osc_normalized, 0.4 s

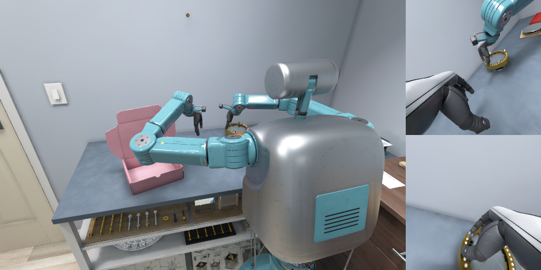R 664 52 74, 11 23 -97, 90 -43 0, 22, tips 15 21 124, 15 73 125, 6 44 74. L 519 256 144, -7 -16 -98, -90 43 0, 44, tips 15 -6 124, 15 -87 126, 6 -44 74. Base. Camera -435 484 644, 85 -22 -48, -25 -97 -1

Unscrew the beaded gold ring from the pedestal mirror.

[-0.296, 0.081, 0.004, 0.000, 0.000, 0.000, 0.55, 0.000, 0.000, 0.000, -0.001, -0.007, 0.001, 0.000, 0.000, 0.000, 0.000, 0.000, 0.000, 0.000, 0.000, 0.000, 0.07, 0.000, 0.000, 0.000, 0.000, 0.000, 0.000, 0.000, 0.000, 0.000, 0.000, 0.000, 0.000]
